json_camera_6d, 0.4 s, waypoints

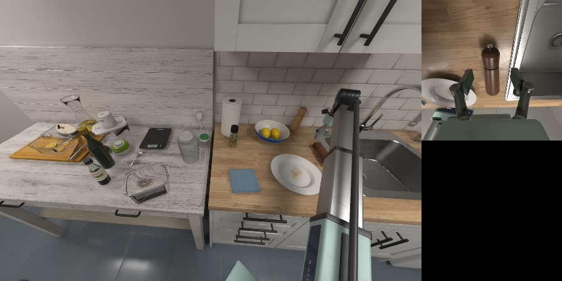R 631 -13 780, -1 83 55, 100 5 -5, 74. Base. Camera 600, 0 -75 -66
{"arm": {"position": [0.631, -0.013, 0.780], "rotation": [0.065, -0.552, 0.831, 0.998, 0.046, -0.048], "gripper": 0.074}, "base": [0.000, 0.000, 0.000]}

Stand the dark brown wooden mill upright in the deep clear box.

{"arm": {"position": [0.630, 0.005, 0.792], "rotation": [0.066, -0.553, 0.831, 0.998, 0.047, -0.048], "gripper": 0.074}, "base": [0.000, 0.000, 0.000]}
